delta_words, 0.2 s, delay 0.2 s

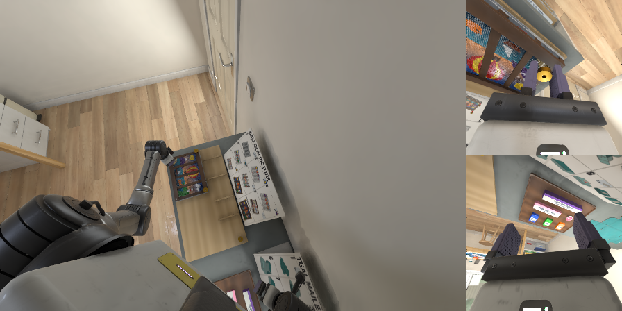R 128 719 -244, -17 98 -13, 79 6 -61, 94. L -358 896 317, 1 100 0, -71 1 71, 24. Base. Camera 1796, 0 93 36, 100 0 0

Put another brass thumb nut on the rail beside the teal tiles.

R right 0 tipaway 0 L left 18 down 11 away 26 ccw 8 tipleft 1 close 24 B500500500
